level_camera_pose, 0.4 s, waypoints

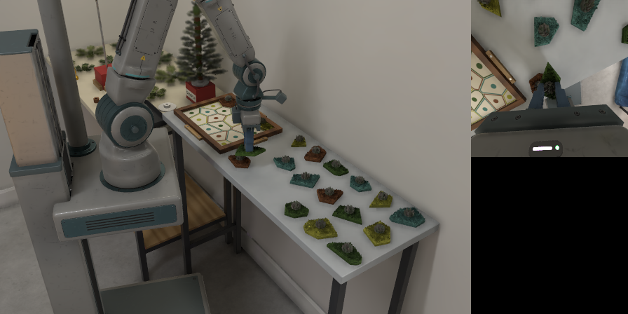R 32 760 1206, 0 100 -1, 12 -1 -99, 21. Camera 1621, 0 55 83, 100 1 0
R508690551500600499512499401021

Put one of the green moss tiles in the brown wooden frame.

R490690583500600500549499413018
